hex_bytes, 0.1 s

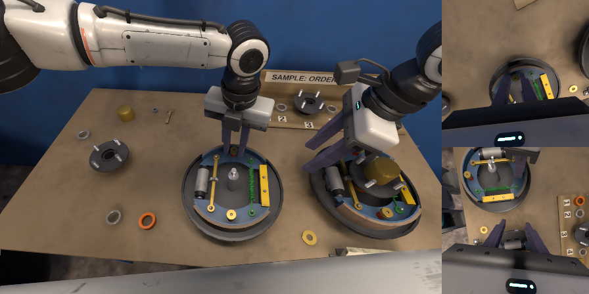R 204 360 235, -24 97 8, 33 0 94, 54. L 34 404 284, 0 100 0, 94 0 -33, 27. Base. Head -4 54. Camera 507, 0 81 58, 100 0 0

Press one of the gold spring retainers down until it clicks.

800800800800800800931800800800800800800BB3800800800800800
